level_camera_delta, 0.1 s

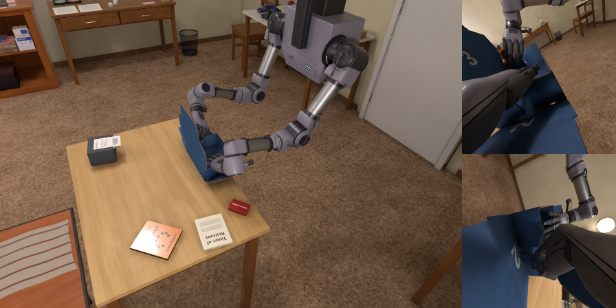R -150 899 1176, -39 80 -45, 67 -9 -73, 0, tips 15 39 123, 21 51 125, 5 52 124, -11 53 121, -28 48 110. L -10 943 999, 2 98 21, 52 17 -83, 29, tips 54 -104 75, 30 -143 97, 5 -154 102, -20 -145 97, -44 -122 85. Base. Camera 1702, 1 64 77, 100 -2 0

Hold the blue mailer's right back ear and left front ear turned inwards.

R499504502501497499500t505526488i498479489m500495497r500499499l500500500 L507508505500498500501t503501500i500499499m500501500r500500500l500500500
